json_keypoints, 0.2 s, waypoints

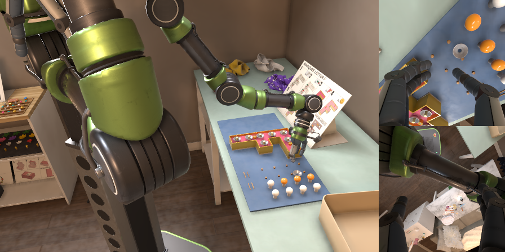R 235 -342 1600, 0 0 -100, 100 0 0, 126, tips 0 -75 146, 12 74 147, -12 74 147. L 515 424 876, 0 3 -100, -22 -97 -3, 38, tips 0 28 145, 12 -27 146, -12 -27 147. Base. Camera 624 -626 1736, -42 71 -56, 89 45 -9
{"right": {"points": [235.5, -342.0, 1719.7, 161.9, -342.0, 1600.0, 308.0, -342.0, 1599.4], "thumb": [0.0, -74.8, 145.6], "index": [11.5, 73.6, 146.7], "middle": [-11.5, 73.6, 146.7]}, "left": {"points": [515.1, 421.1, 995.9, 508.0, 395.9, 875.2, 521.0, 452.9, 876.7], "thumb": [0.0, 28.4, 145.2], "index": [11.5, -27.1, 146.5], "middle": [-11.5, -27.4, 146.7]}, "base": [0.0, 0.0, 0.000]}

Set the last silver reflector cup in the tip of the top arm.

{"right": {"points": [234.5, -342.5, 1719.7, 161.2, -342.5, 1599.9, 307.3, -342.5, 1599.5]}, "left": {"points": [529.8, 393.2, 986.0, 536.6, 366.6, 865.6, 519.8, 422.4, 866.5], "thumb": [0.0, 28.5, 145.2], "index": [11.5, -27.2, 146.4], "middle": [-11.5, -27.4, 146.5]}}
